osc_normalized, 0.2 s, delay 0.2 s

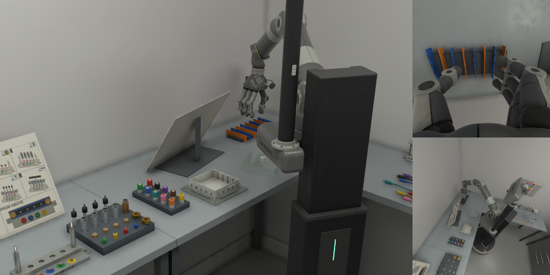R 728 -39 124, -6 10 -99, -45 89 11, 72, tips 0 -55 176, 30 39 178, 0 39 178, -30 39 178. Camera -1583 871 976, 89 -26 -37, -28 -96 1

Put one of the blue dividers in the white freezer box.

[0.024, 0.005, -0.118, 0.007, -0.002, 0.017, 0.52, 0.000, 0.039, 0.000, 0.000, -0.045, 0.000, 0.000, -0.045, 0.000, 0.000, -0.045, 0.000]
